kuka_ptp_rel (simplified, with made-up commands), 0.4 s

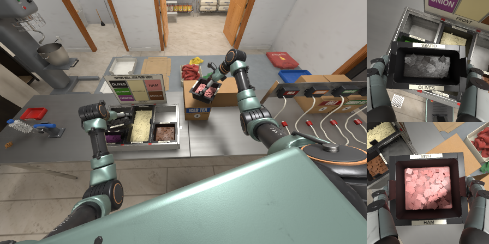R joints 41 25 69 43 -92 42, 669 -357 1172, 35 32 -88, 68 -73 1, 126, tips 0 -83 140, 12 80 142, -12 81 141. L joints 22 -2 92 -2 -83 89, 643 224 1101, 52 -1 -86, -1 -100 0, 126, tips 0 83 140, 12 -80 142, -12 -82 141. Torso joints 940. Base. Camera 124 -21 1689, 52 -18 -83, -31 -95 0

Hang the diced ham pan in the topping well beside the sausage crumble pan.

R: PTP_REL {A1 0.09, A2 -0.11, A3 -0.12, A4 -0.15, A5 0.01, A6 -0.02}
L: PTP_REL {A1 0.07, A2 0.10, A3 -0.16, A4 0.12, A5 0.07, A6 0.02}
SET_base({forward 33.7, left 106.0, turn_left -5.53})
